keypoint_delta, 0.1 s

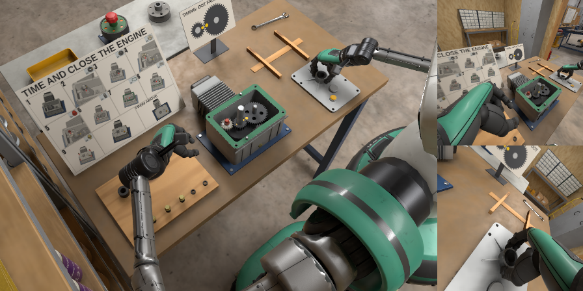R 365 1020 873, 0 100 0, -64 0 77, 34, tips 15 23 124, 24 70 125, 6 72 125, -10 40 62, -21 39 56. L -61 806 465, 58 79 19, 33 -1 -95, 10, tips 15 -29 125, 15 -64 126, 7 -43 74, -10 -40 66, -21 -39 59. Base. Camera 1926, 0 87 50, 100 0 0

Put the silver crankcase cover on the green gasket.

R500494500490500512509500489t503528491i498486496m500486495r500500497l500500498 L500500500501500495498500504t500500500i500500500m500500500r500500500l501500500 B500500500
